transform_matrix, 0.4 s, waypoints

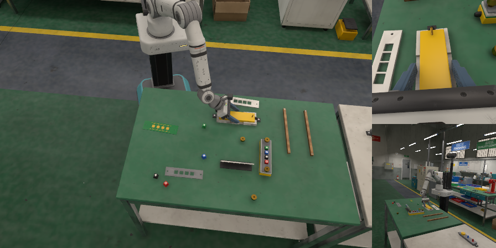R 660 299 25, 24 73 -64, 95 -31 0, 64. Base. Camera 1420 -135 1206, -54 12 -83, 20 98 0
matrix: 0.203 0.951 0.235 0.660 0.610 -0.311 0.729 0.299 0.766 -0.004 -0.643 0.025; gripper: 0.064
base: 0.000 0.000 0.000

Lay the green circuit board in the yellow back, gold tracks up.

matrix: 0.201 0.951 0.236 0.660 0.610 -0.310 0.729 0.297 0.766 -0.003 -0.643 0.040; gripper: 0.066
